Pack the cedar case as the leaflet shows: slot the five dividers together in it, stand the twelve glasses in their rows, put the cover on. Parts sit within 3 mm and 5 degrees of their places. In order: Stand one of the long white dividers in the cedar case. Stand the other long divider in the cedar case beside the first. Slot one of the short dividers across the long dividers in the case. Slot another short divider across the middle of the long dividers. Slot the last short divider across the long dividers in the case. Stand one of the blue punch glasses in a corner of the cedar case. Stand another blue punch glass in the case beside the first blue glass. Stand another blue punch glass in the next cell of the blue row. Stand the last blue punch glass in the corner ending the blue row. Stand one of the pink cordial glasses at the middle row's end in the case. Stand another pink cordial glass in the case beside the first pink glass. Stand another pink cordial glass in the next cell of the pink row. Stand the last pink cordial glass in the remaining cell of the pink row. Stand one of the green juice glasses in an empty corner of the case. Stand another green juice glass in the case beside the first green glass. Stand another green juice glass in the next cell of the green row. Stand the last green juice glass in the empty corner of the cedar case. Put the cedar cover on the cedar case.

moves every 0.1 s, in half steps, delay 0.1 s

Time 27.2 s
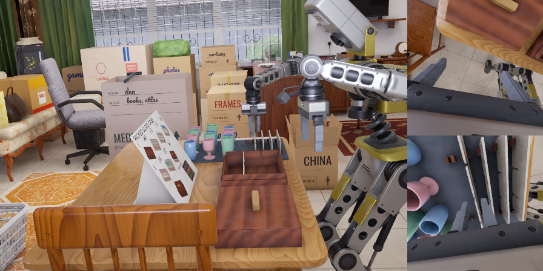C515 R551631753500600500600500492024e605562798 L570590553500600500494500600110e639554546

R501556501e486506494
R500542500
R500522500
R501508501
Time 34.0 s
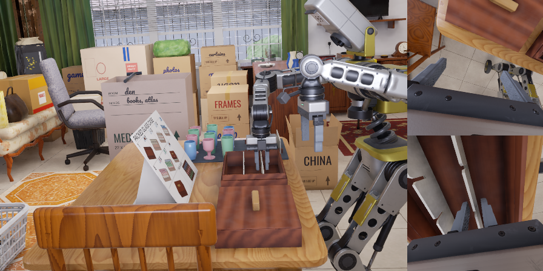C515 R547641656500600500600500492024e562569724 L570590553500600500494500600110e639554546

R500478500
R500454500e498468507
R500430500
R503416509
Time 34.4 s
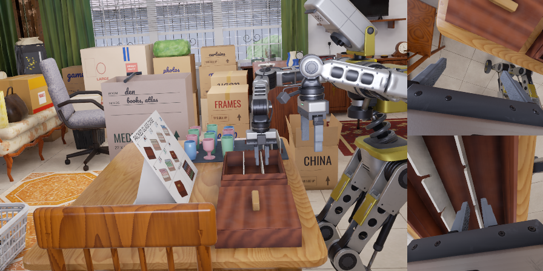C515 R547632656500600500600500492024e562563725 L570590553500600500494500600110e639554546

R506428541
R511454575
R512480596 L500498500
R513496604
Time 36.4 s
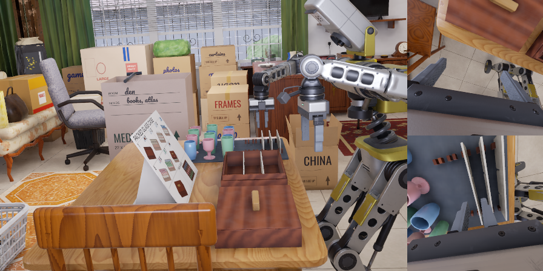C515 R560623752500600500600500492024e613561801 L570590553500600500494500600110e639554546

hold
hold
hold
R500520500
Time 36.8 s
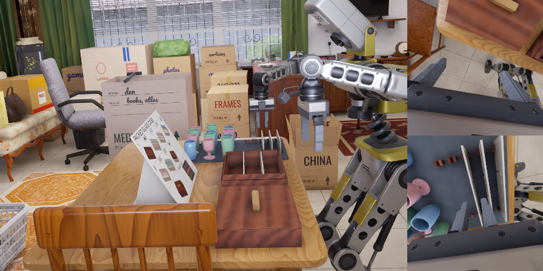C515 R560623752500600500600500492024e613561801 L570590553500600500494500600110e639554546

R499542501
R499558501
R499564501
R501558501
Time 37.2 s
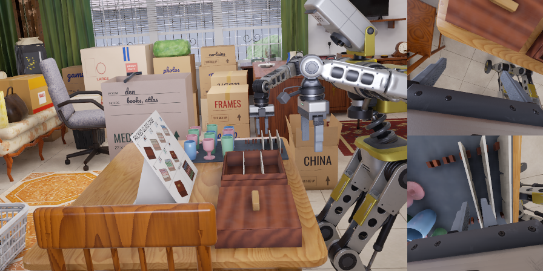C515 R560635752500600500600500492024e611563800 L570590553500600500494500600110e639554546

R501544501
R500524500
hold
hold
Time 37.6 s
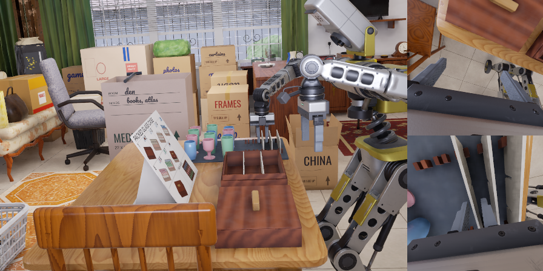C515 R560641752500600500600500492024e609564800 L570590553500600500494500600110e639554546

R500498500500502500476
hold
hold
hold
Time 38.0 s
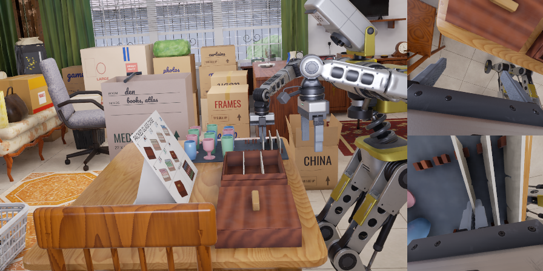C515 R560641752500600500600500491003e609564800 L570590553500600500494500600110e639554546

hold
hold
R500482500
R500458500
R500432500
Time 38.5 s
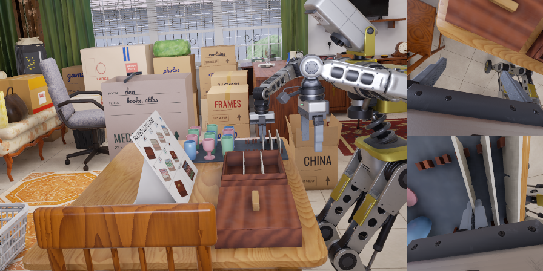C515 R560636752500600500600500491003e611563800 L570590553500600500494500600110e639554546

R500416497500498500500e511480503 Le500502500
R496412482500492500500e494476497
R491420462500484500500
R486450436500474500500
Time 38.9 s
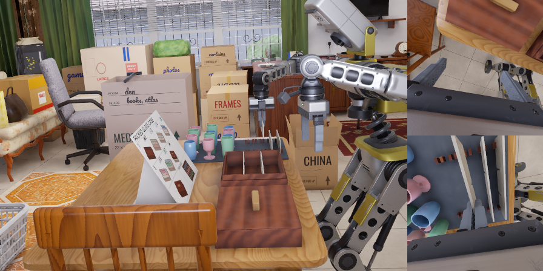C515 R559618748499600500600501497003e610559800 L570590553500600500494500600110e639554546

R484480419501468501500
R482496412501464501500
R482500409500464500500
R482502409499464501500e426484446
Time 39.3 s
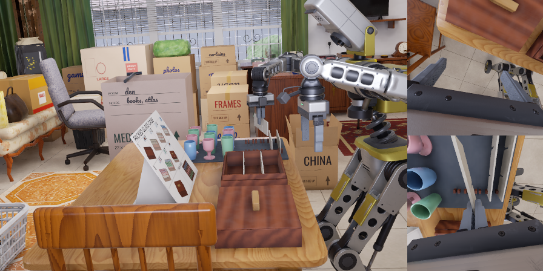C515 R555615729499600501597501523003e593556791 L570590553500600500494500600110e639554546

R481500410499464501500e432486443
R481500410500464503500e435488438
R482500412500466503500
R481500413501466501500
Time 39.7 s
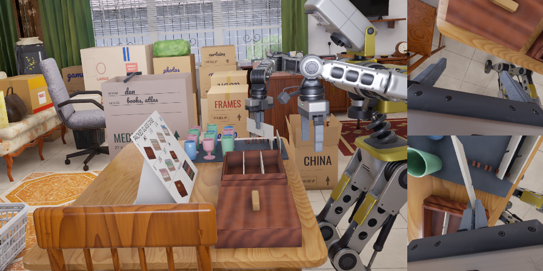C515 R551616709497600500587502549003e578553776 L570590553500600500494500600110e639555546

R481500410501464501500
R481500410500464503500
R482500412500464503500
R482500412501464501500
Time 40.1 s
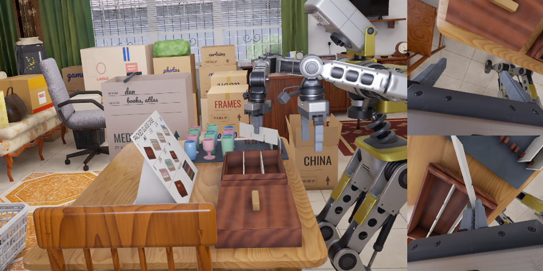C515 R547616690496600501571502571003e568553759 L570590553500600500494500600110e639555546

R481500410501466501500
R482500412499466501500e478498416
R482500412500464503500
R482498412500464503500
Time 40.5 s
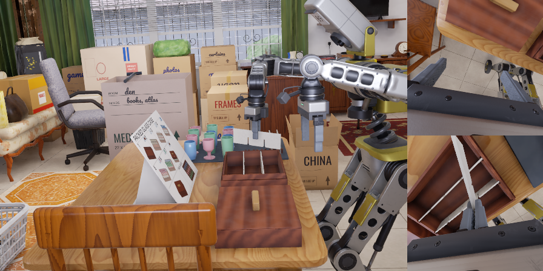C515 R544616670495600501549502587003e563553739 L570590553500600500494500600110e639555546

R481500410501464501500
R481500410501464501500
R482500412501466501500
R482506418500468503500
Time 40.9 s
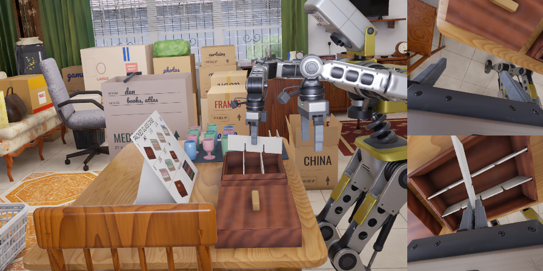C515 R540616650495600501524500597003e563555719 L570590553500600500494500600110e639555546

R483512427500470503500
R488522453500480503500
R493530479500492503500
R497522494
